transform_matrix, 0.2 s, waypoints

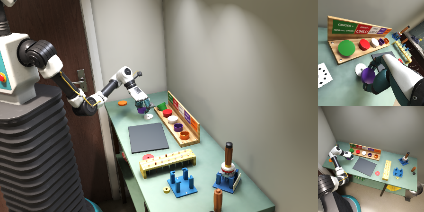R 408 -433 56, 0 1 -100, -26 -96 0, 47, tips 15 12 125, 24 74 125, 6 75 125, -10 43 56, -22 42 51. Base. Camera -948 -1223 873, 79 40 -46, 42 -90 -6
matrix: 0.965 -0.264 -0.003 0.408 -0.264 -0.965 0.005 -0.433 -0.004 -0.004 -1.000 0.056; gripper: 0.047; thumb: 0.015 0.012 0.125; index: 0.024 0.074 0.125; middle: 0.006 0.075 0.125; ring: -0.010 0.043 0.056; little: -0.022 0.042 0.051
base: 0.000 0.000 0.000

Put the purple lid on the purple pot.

matrix: 0.965 -0.261 -0.001 0.392 -0.261 -0.965 0.003 -0.486 -0.002 -0.003 -1.000 0.063; gripper: 0.033; thumb: 0.018 0.046 0.116; index: 0.022 0.056 0.121; middle: 0.006 0.057 0.120
